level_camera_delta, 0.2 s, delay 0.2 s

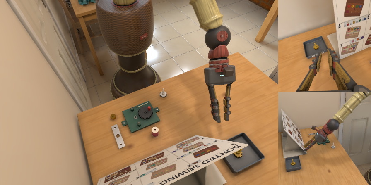R 251 589 323, 6 72 -69, -100 3 -5, 21. Camera 714, -7 79 60, 100 9 0

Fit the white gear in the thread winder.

R427501593508513500503
